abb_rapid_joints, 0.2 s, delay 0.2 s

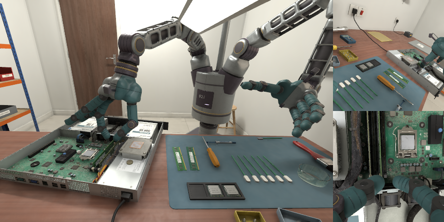R joints -29 85 -48 38 28 53 63, 1005 67 56, 32 1 -95, 54 -82 17, 14, tips 0 -22 231, 37 160 210, 0 20 235, -37 160 210. L joints 62 34 0 129 103 77 -70, 591 504 207, 97 -23 -7, -19 -91 38, 202, tips 0 120 232, 37 -117 234, 0 -117 234, -37 -117 234. Torso joints 32. Camera 1247 565 358, -69 -62 -36, -68 73 4
T_ROB_R: MoveAbsJ [-28.6,84.9,-47.9,37.6,28.4,52.9,63.4], vmax, fine, tool0;
T_ROB_R: g_MoveTo 14.1;
T_ROB_R: Set_thumb [0.0,-22.2,231.5];
T_ROB_R: Set_index [36.8,160.1,210.3];
T_ROB_R: Set_middle [0.0,20.2,234.5];
T_ROB_R: Set_ring [-36.8,160.1,210.3];
T_ROB_L: MoveAbsJ [62.4,34.0,0.0,128.6,103.1,77.3,-70.4], vmax, fine, tool0;
T_ROB_L: g_MoveTo 201.7;
T_ROB_L: Set_thumb [0.0,119.6,231.8];
T_ROB_L: Set_index [36.8,-116.9,234.5];
T_ROB_L: Set_middle [0.0,-116.9,234.5];
T_ROB_L: Set_ring [-36.8,-116.9,234.5];
Set_torso [31.6];

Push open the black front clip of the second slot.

T_ROB_R: MoveAbsJ [-27.4,86.6,-47.8,34.9,28.1,53.9,64.0], vmax, fine, tool0;
T_ROB_R: g_MoveTo 15.5;
T_ROB_R: Set_thumb [0.0,-23.1,232.1];
T_ROB_R: Set_index [36.9,165.7,204.9];
T_ROB_R: Set_middle [0.0,19.9,234.7];
T_ROB_R: Set_ring [-36.9,165.7,204.9];
T_ROB_L: MoveAbsJ [62.3,34.1,0.0,128.5,103.2,77.2,-70.3], vmax, fine, tool0;
